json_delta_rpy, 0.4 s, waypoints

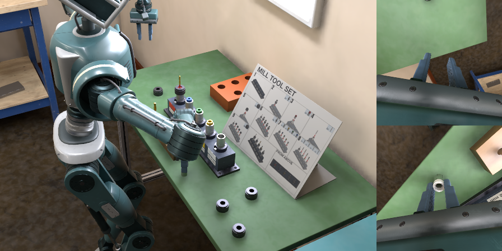R 291 -207 859, 0 0 -100, 30 95 0, 20. L 258 449 1027, -1 0 -100, -95 30 1, 34. Base. Camera 35 -1441 2014, 17 77 -61, 98 -21 0

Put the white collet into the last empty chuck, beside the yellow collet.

{"right": {"position": {"x": 18.0, "y": 3.9, "z": 84.5}, "rotation": {"roll": 0.1, "pitch": 0.5, "yaw": -0.5}, "grip": 0.09}, "left": {"position": {"x": -0.2, "y": -0.2, "z": 0.0}, "rotation": {"roll": -0.1, "pitch": 0.0, "yaw": 0.0}}}
